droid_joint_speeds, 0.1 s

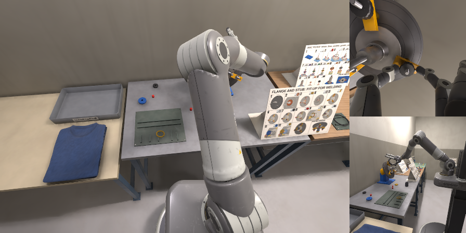R joints -24 47 -59 103 112 62 -153, 823 -150 1173, 90 10 -42, 33 45 83, 43, tips 0 -34 176, 30 125 157, 0 32 178, -30 125 157. Torso joints 834. Base. Head 0 54. Camera 14 156 1694, 59 0 -81, 0 -100 0

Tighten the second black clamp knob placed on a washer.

[0.00, -0.01, 0.00, 0.03, 0.00, 0.02, -0.03, 0.72, 0.000, 0.000, 0.000, 0.000, 0.000, 0.000, 0.000, 0.000, 0.000, 0.000, 0.000, 0.000, 0.000, 0.000, 0.000, 0.00, 0.00, 0.00]
